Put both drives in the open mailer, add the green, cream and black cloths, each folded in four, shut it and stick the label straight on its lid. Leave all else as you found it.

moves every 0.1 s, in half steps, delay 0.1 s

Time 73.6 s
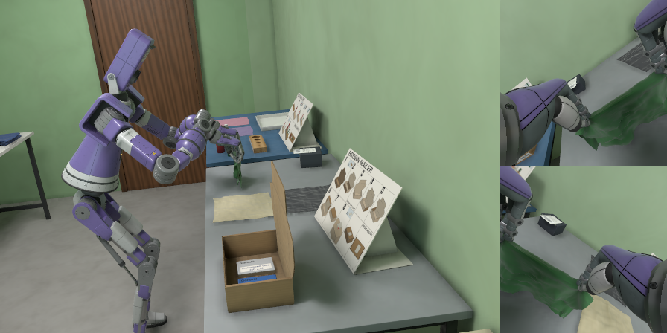C519 R473659736520598502598480508000t513542625i520548625m504552626r487547622e405640669 L469659779521598502403521492000t514462624i521451625m504451625r488453622e386649824

hold
hold
hold
hold
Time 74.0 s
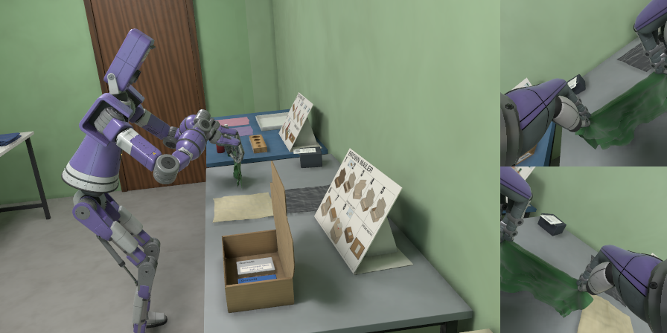C519 R473659736520598502598480508000t513542625i520548625m504552626r487547622e405640669 L469659779521598502403521492000t514462624i521451625m504451625r488453622e386649824

hold
hold
hold
hold
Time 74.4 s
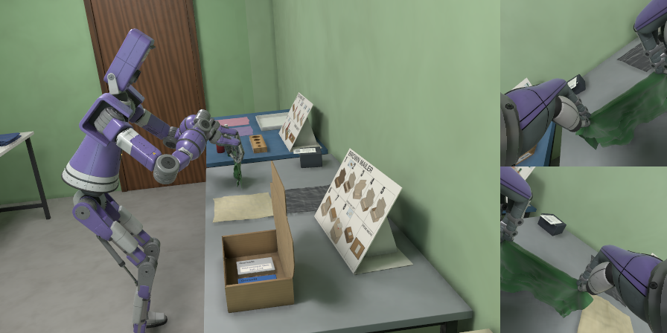C519 R473659736520598502598480508000t513542625i520548625m504552626r487547622e405640669 L469659779521598502403521492000t514462624i521451625m504451625r488453622e386649824

hold
R497504499 L498506501
R495510498 L494510501
R490516498e494502492 L488516499
R486520498 L484520498
